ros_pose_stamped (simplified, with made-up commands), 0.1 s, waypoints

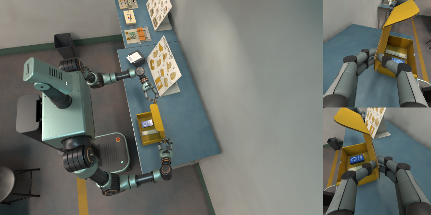R 520 -164 978, 25 88 -41, 96 -27 0, 0, tips 0 -8 145, 12 5 146, -12 7 146. L 517 146 979, 27 -87 -41, -96 -29 0, 0, tips 0 7 144, 12 -6 146, -12 -8 146. Base. Camera 325 -425 2167, 18 38 -91, 97 -25 8
right_pose: {position: {x: 0.5199, y: -0.1635, z: 0.9778}, orientation: {x: -0.669, y: -0.506, z: -0.433, w: 0.329}}
right_gripper: {position: 0.0000}
right_thumb: {thumb_x: 0.0000, thumb_y: -0.0085, thumb_z: 0.1447}
right_index: {index_x: 0.0115, index_y: 0.0050, index_z: 0.1460}
right_middle: {middle_x: -0.0115, middle_y: 0.0067, middle_z: 0.1464}
left_pose: {position: {x: 0.5168, y: 0.1464, z: 0.9786}, orientation: {x: 0.674, y: -0.499, z: 0.438, w: 0.323}}
left_gripper: {position: 0.0000}
left_thumb: {thumb_x: 0.0000, thumb_y: 0.0070, thumb_z: 0.1445}
left_index: {index_x: 0.0115, index_y: -0.0065, index_z: 0.1462}
left_middle: {middle_x: -0.0115, middle_y: -0.0084, middle_z: 0.1460}
base: {forward: 0.0000, left: 0.0000, turn_left: 0.000}

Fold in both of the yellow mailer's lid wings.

right_pose: {position: {x: 0.5145, y: -0.1630, z: 0.9778}, orientation: {x: -0.694, y: -0.473, z: -0.448, w: 0.307}}
right_gripper: {position: 0.0002}
right_thumb: {thumb_x: 0.0000, thumb_y: 0.0105, thumb_z: 0.1347}
right_index: {index_x: 0.0115, index_y: -0.0098, index_z: 0.1383}
right_middle: {middle_x: -0.0115, middle_y: -0.0099, middle_z: 0.1385}
left_pose: {position: {x: 0.5124, y: 0.1469, z: 0.9787}, orientation: {x: 0.698, y: -0.465, z: 0.454, w: 0.300}}
left_thumb: {thumb_x: 0.0000, thumb_y: -0.0112, thumb_z: 0.1341}
left_index: {index_x: 0.0115, index_y: 0.0086, index_z: 0.1392}
left_middle: {middle_x: -0.0115, middle_y: 0.0066, middle_z: 0.1388}
base: {forward: 0.0001, left: 0.0000, turn_left: 0.001}
